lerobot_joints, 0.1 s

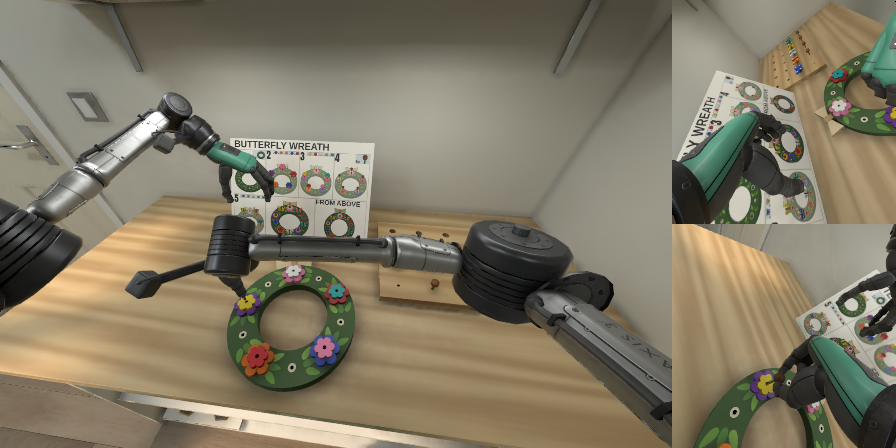R joints 84 -1 -87 94 45 -75 63, 413 218 93, 0 1 -100, 82 57 0, 5, tips 15 32 124, 16 60 125, 6 45 62, -10 42 56, -22 42 51. L joints 88 37 -60 50 103 -91 -69, 620 251 178, 0 0 -100, -14 99 0, 78, tips 15 0 124, 21 -93 125, 4 -93 125, -12 -93 122, -27 -91 108. Torso joints 239. Base. Head 3 32. Camera 147 5 481, 78 4 -63, 5 -100 -1
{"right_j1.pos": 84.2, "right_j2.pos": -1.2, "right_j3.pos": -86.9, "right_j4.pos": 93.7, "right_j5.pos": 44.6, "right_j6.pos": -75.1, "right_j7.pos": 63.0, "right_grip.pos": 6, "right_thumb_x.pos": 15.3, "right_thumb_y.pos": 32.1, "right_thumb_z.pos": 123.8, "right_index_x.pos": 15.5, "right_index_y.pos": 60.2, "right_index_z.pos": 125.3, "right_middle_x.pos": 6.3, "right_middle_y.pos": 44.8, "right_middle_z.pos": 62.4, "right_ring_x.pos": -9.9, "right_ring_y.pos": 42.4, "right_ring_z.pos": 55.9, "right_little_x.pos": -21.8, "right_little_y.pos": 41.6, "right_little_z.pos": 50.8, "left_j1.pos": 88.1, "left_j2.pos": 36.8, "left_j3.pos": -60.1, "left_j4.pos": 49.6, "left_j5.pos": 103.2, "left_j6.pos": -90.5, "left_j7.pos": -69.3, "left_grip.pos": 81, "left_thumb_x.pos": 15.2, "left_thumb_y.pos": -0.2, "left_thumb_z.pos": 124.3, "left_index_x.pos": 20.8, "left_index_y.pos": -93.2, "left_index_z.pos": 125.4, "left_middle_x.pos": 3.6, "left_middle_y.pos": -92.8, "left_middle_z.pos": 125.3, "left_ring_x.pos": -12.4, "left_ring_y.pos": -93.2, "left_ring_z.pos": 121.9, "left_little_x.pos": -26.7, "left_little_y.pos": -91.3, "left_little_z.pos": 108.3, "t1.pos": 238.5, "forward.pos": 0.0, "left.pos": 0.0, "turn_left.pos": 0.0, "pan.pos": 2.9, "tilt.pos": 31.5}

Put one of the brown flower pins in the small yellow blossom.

{"right_j1.pos": 83.4, "right_j2.pos": 0.1, "right_j3.pos": -87.6, "right_j4.pos": 95.6, "right_j5.pos": 42.3, "right_j6.pos": -73.8, "right_j7.pos": 64.4, "right_grip.pos": 0, "right_thumb_x.pos": 16.1, "right_thumb_y.pos": 42.1, "right_thumb_z.pos": 121.0, "right_index_x.pos": 16.7, "right_index_y.pos": 51.1, "right_index_z.pos": 122.5, "right_middle_x.pos": 6.2, "right_middle_y.pos": 44.9, "right_middle_z.pos": 62.4, "right_ring_x.pos": -10.4, "right_ring_y.pos": 42.0, "right_ring_z.pos": 56.5, "right_little_x.pos": -21.4, "right_little_y.pos": 41.6, "right_little_z.pos": 50.7, "left_j1.pos": 88.1, "left_j2.pos": 36.8, "left_j3.pos": -60.1, "left_j4.pos": 49.6, "left_j5.pos": 103.2, "left_j6.pos": -90.5, "left_j7.pos": -69.3, "left_grip.pos": 81, "left_thumb_x.pos": 15.2, "left_thumb_y.pos": 0.2, "left_thumb_z.pos": 124.4, "left_index_x.pos": 20.7, "left_index_y.pos": -93.2, "left_index_z.pos": 125.0, "left_middle_x.pos": 3.7, "left_middle_y.pos": -92.8, "left_middle_z.pos": 125.2, "left_ring_x.pos": -12.4, "left_ring_y.pos": -93.4, "left_ring_z.pos": 121.9, "left_little_x.pos": -27.4, "left_little_y.pos": -94.7, "left_little_z.pos": 106.6, "t1.pos": 238.5, "forward.pos": -0.1, "left.pos": 0.1, "turn_left.pos": 0.0, "pan.pos": 2.9, "tilt.pos": 31.5}
